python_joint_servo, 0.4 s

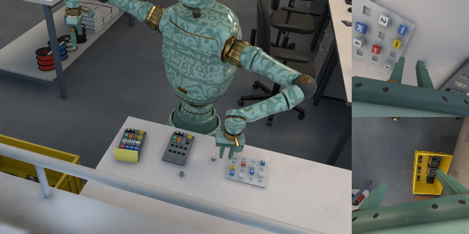R joints 145 75 -113 102 -125 134 -153, 442 -438 1055, 0 0 -100, 76 65 0, 110. L joints -37 94 26 123 104 -81 -83, 367 405 802, -1 -3 -100, 60 -80 2, 27. Torso joints 237. Base. Camera 1284 802 1817, -61 -45 -65, -64 77 7
right.servo_j([2.533, 1.311, -1.976, 1.779, -2.185, 2.332, -2.670])
right.gripper.move(0.110)
left.servo_j([-0.639, 1.642, 0.449, 2.149, 1.817, -1.413, -1.454])
left.gripper.move(0.027)
torso.move(0.237)
base.move(0.000, 0.000, 0.000)

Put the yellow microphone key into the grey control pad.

right.servo_j([2.535, 1.311, -1.977, 1.780, -2.188, 2.335, -2.672])
left.servo_j([-0.626, 1.524, 0.479, 2.070, 1.827, -1.511, -1.814])
